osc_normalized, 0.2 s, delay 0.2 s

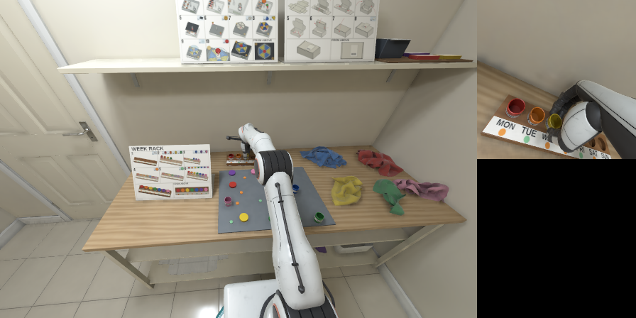R 906 18 54, 0 0 -100, 97 -26 0, 28, tips 21 42 176, 34 91 178, 9 91 177, -15 61 79, -31 60 72. Base. Camera 28 149 736, 77 -7 -63, -9 -100 0

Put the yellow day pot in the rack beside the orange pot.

[0.000, -0.003, 0.001, 0.000, 0.000, 0.000, 0.81, 0.000, 0.000, 0.000, 0.000, 0.000, 0.000, 0.000, 0.000, 0.000, 0.000, 0.000, 0.000, 0.000, 0.000, 0.000, 0.000, 0.000, 0.000]
